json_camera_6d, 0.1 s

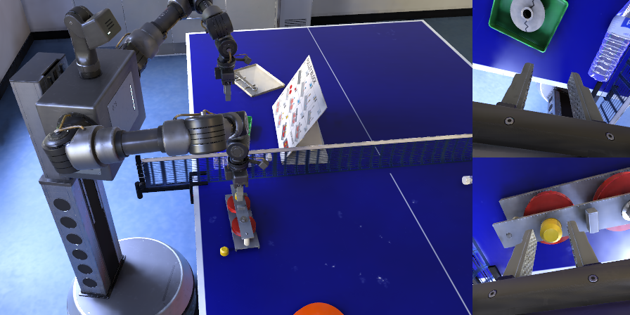R 9 121 1556, 1 78 63, 15 62 -77, 40. L -35 -249 1785, 1 78 63, 13 62 -77, 44. Camera 1160, -1 -78 -63
{"right": {"position": [0.009, 0.121, 1.556], "rotation": [0.988, -0.105, 0.110, 0.151, 0.620, -0.770], "gripper": 0.040}, "left": {"position": [-0.035, -0.249, 1.785], "rotation": [0.991, -0.090, 0.094, 0.130, 0.622, -0.772], "gripper": 0.044}}

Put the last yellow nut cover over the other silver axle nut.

{"right": {"position": [0.006, 0.110, 1.535], "rotation": [0.988, -0.105, 0.109, 0.151, 0.618, -0.771], "gripper": 0.040}, "left": {"position": [-0.035, -0.249, 1.785], "rotation": [0.991, -0.092, 0.094, 0.131, 0.622, -0.772], "gripper": 0.044}}
